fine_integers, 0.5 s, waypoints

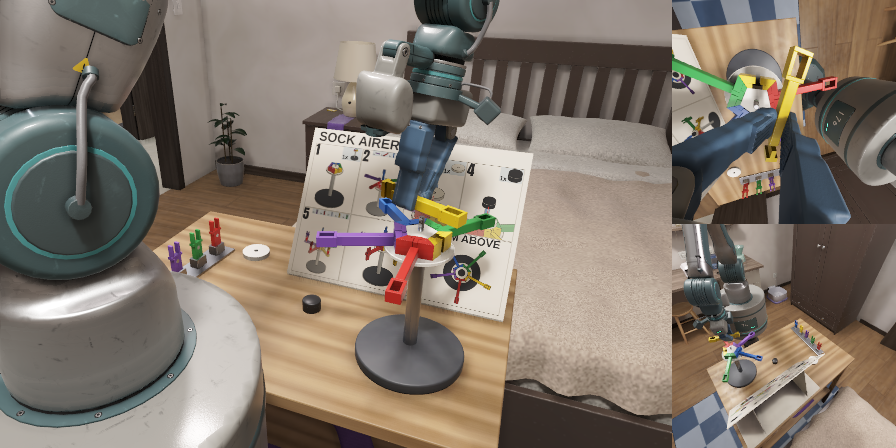R 403 -91 282, -23 4 -97, -97 9 24, 11. Camera -121 -410 543, 69 58 -44, 65 -76 1
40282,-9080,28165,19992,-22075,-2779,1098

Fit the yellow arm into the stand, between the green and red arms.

42861,-16010,26440,21094,-20804,-2513,0
